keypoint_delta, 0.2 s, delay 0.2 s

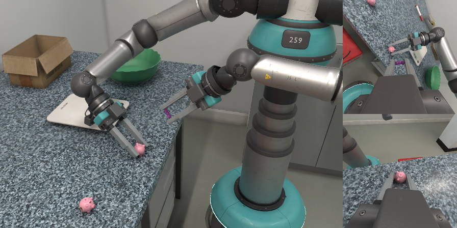R -88 572 679, 65 64 -40, -53 1 -85, 33. L -6 453 675, -69 69 23, -49 -67 56, 27. Camera 1350, 0 56 83, 100 0 0

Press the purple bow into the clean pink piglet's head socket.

R506464501474511474508510529 L500500500513518485487482515
